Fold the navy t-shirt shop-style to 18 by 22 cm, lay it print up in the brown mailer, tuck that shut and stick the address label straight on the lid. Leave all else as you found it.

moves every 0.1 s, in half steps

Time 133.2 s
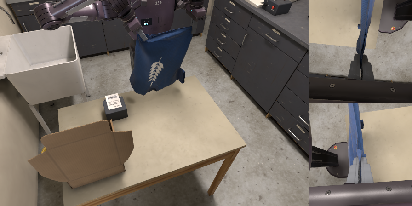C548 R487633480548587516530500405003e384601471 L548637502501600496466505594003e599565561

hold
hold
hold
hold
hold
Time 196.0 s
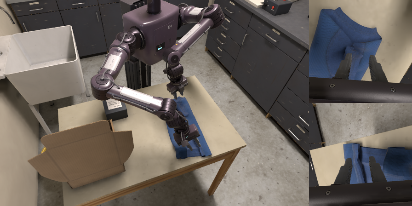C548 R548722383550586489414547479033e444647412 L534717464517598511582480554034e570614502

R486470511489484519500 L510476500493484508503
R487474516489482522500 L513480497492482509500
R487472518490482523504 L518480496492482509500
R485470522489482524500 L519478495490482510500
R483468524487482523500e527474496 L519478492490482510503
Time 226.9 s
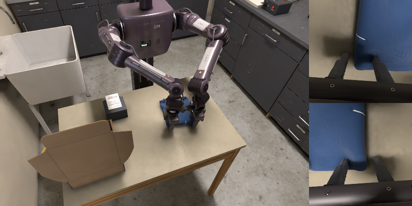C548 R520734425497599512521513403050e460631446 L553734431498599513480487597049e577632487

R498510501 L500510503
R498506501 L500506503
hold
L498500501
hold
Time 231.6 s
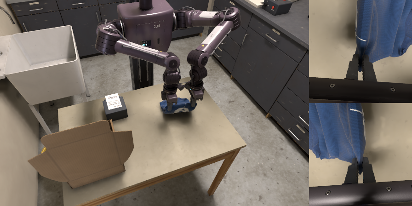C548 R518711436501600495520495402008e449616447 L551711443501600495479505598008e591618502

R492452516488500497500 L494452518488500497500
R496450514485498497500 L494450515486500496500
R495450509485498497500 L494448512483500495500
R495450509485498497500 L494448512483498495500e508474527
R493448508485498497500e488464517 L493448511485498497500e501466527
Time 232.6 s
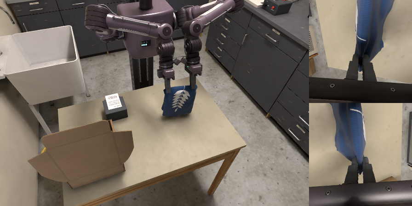C548 R515683440509594466522465409008e440596457 L548683448508594466477535591008e595603519

R485448491483494495500e473466527 L485448497483494495500e480460516
R479452486483492495500e466464532 L477452493483492495500e473464504
R471456482486492496500e459474525 L470456491486492496500e469470494
R468462479488492497500 L464462487488494494500e461466490
R467466478488494497500 L462466484489494496500e451460493
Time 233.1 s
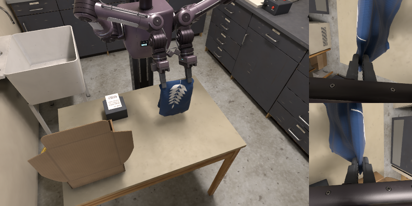C548 R509671435515588454527452417008e429588464 L540671445515588454474548584007e588593520

R463468476486494496500 L462468484488492497500e451466490
R463470476488492494500 L460470486486492496500
R463474476486492496500 L458474485486492496500
R460480476486492496500 L456480486486492496500e441474483
R459484474489492496500 L455484485489492496500e430468489
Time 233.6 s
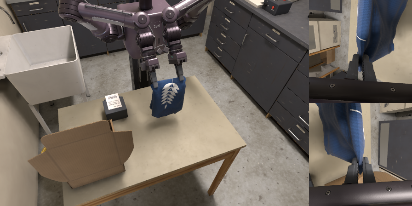C548 R498665427523581446530441425008e413589466 L529665440522581446470559575007e573585517

R457488475490492497500 L455488485492490496500e429476482
R457492475490490497500e436538500 L453492486492490496500
R459494474492490496500e434544501 L453492486492492496500
R460494476492492496500 L456494486492492496500e432490485
R467494481492492496500 L463496489492492496500e431486496
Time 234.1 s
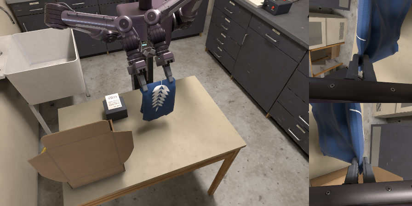C548 R487663420530576442534435433008e395599468 L516663435530576442466565568007e554580512

R476496489 L474496493493494498500e449494497
R485496494497496500500 L483496498496496501500e471500495
R496498498497498500500 L496498501498498501500e486502496
L501500502e493504495
R501498502
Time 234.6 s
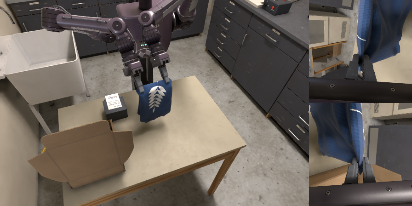C548 R484663418532574441536433435008e389603470 L513663434532574442464567565007e546579512

hold
hold
hold
R504498505 L502498503
hold
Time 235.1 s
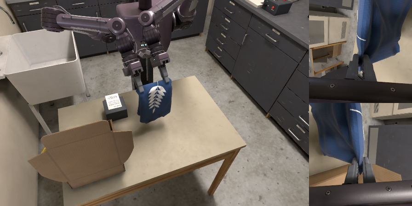C548 R484663418532574441535433435008e389603470 L513663434532574441464567565007e547579512

R504496505
L502498503
hold
hold
hold
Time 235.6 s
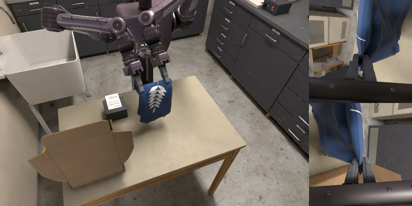C548 R484662418532574441535433435008e389603470 L513663434532574441464567565007e547579512

hold
hold
hold
hold
hold
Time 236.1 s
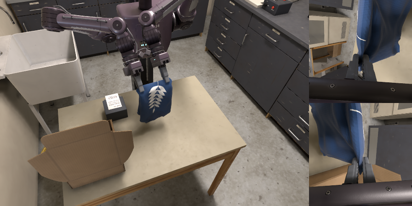C548 R484662418532574441535433435008e389603470 L513663434532574441464567565007e547579512

hold
hold
B500499499
B502493496
B506483491
B509472485
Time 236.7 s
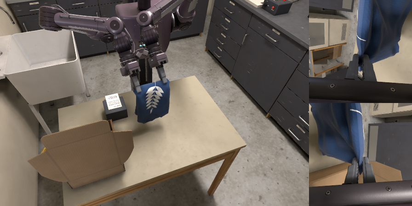C548 R479662416531574440535433434008e385603469 L508662431530574440465567566007e543579509

B511462480
B513454476
B515449473
R498498504 B516446471
B516445470
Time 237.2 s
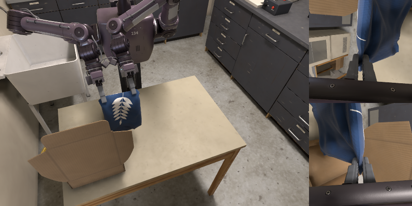C548 R440662400525574438527433431008e356603464 L471663413525575438472567569007e517579488

B516447471
B515451473
B513456476
B511463480
B509472485
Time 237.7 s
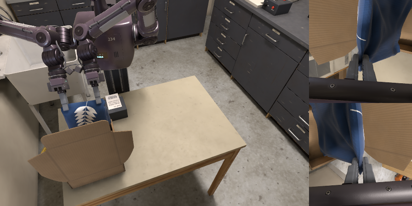C548 R405663390519574436521433429008e326603461 L437663400519574436479567571007e489579470

B506482490
B502492496
hold
hold
hold
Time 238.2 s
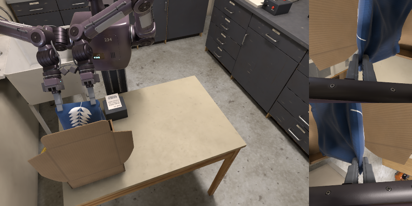C548 R402662390518574435521433429008e321602461 L434662399518574436479567571007e484579467

hold
hold
hold
hold
hold
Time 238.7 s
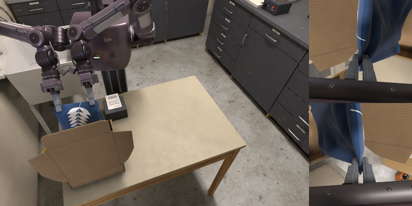C548 R401662389518574436520433429008e320603461 L433663399518575436480567572007e483579467

hold
hold
hold
hold
hold
hold
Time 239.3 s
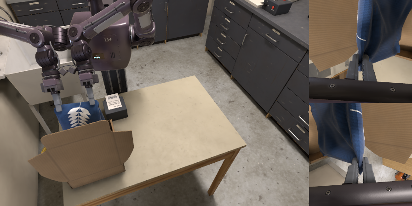C548 R401662389518574436520433429008e320603461 L433663399518574436480567572007e483579467

hold
hold
R507500492 L506500495
R512502480500498500500 L510502484500498500500
R518504468500496500500 L519504472500496500500
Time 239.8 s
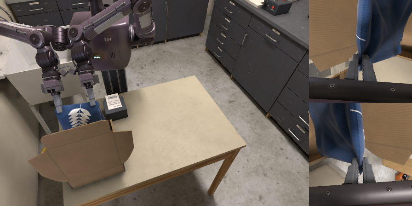C548 R402663387519574436521433429008e321603459 L434663397519574436479567571007e483579466

R522506460500494500500 L523506464500494500500
R524508456500494500500 L521508463500494500500
R522508457498494501500 L521508463499496498500
R520508458497494500500e526498474 L521510463497496500500
R520510458499496498500 L520510461498494501500
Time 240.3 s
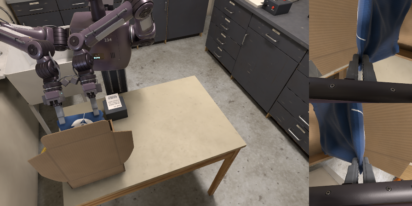C548 R407666374522574437525433430008e327602452 L439666386522574437476567570007e483583461

R520512458 L519512459e493514482
R519514457 L518514458
R518516458 L519518459
R519518459 L519518459
R517520461 L517520461
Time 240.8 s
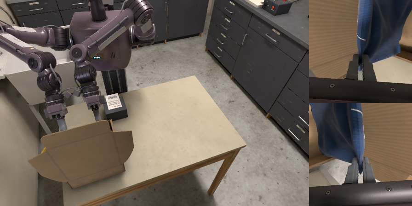C548 R412670362523575437525433430008e335603444 L444670373523574437474567570007e483587456

R516522462 L516524462
R515528465 L517528464
R515530468e530512474 L514530466e491524479
R513532472e528512478 L513532472
R510530477 L511530478
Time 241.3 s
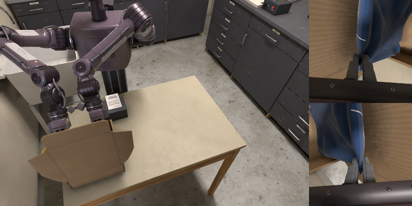C548 R416679351523574437525433430008e342607438 L448679363523574437474567570007e482593451

R509524485 L509524485
R505514493 L505516493e503520482
R503506500 L503508500e504516486
R501500502
hold
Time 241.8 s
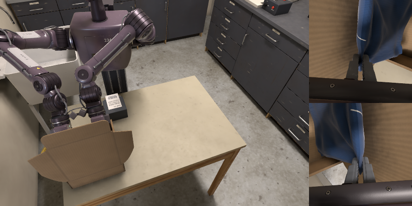C548 R417683349523574437525433430008e344609436 L449683360523574437474567570007e483597448

hold
hold
hold
hold
hold
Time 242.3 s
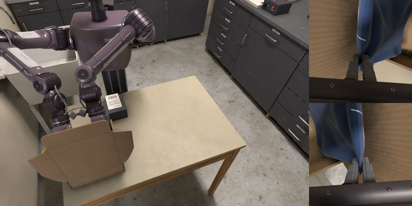C548 R417683349523574437525433430008e344609436 L449683360523574437474567570007e483597448

hold
hold
hold
hold
hold
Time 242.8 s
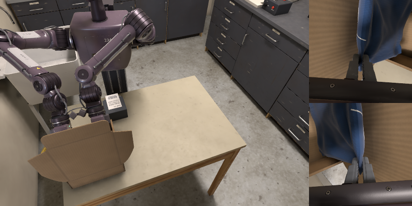C548 R417683349523574437525433430008e344609436 L449683360523574437474567570007e483597448

hold
hold
R502508503 L502510503
R502520503 L502522503e503522482
R501524504 L501524502e507528479
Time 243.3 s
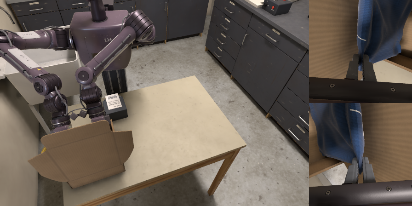C548 R417685349523574437525433430008e344610435 L448686361523574437474567570007e483598446

R499524511e491524492 L499522511500500500500e509526483
R482534555507500502500e467528503 L484534556507500502500e518528484
R464550603515500506500e452520517 L466550601514500504500
R458560620522500508500e459512520 L459560622522500508500
R459568619527500509500e474510513 L459568619527500509500
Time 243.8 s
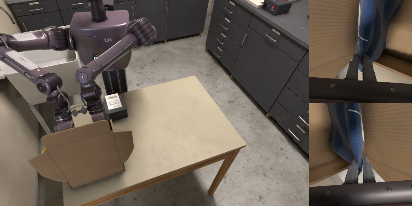C548 R411698367520581445527441424008e335614438 L442697378520581445472559576007e486603443

R466576601530500512500 L467578600529500510500
R472580584530500512500e497530490 L472582584532500511500
R479580567532500511500e503540482 L479578567533500512500
R482572555532500511500e515532478 L482572555530500512500
R487560541526500510500 L490562542526500510500
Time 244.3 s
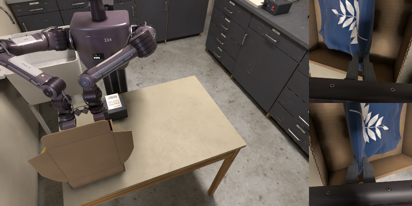C548 R403719388511595470532468411008e333621436 L434719400511595470467532589007e487614438

R491550530522500508500 L492550529522500508500
R495540519518500506500 L495538519517500505500
R497528512511500504500 L497528512511500504500
R499518508505500503500 L499518508505500503500
R499510506 L502510506
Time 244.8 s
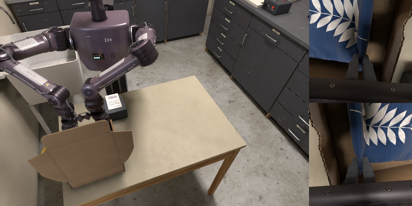C548 R401729393506598483533482407008e338625432 L432729405506598483466518592007e488621435

hold
L501500502
hold
hold
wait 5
R501498507 L501498507
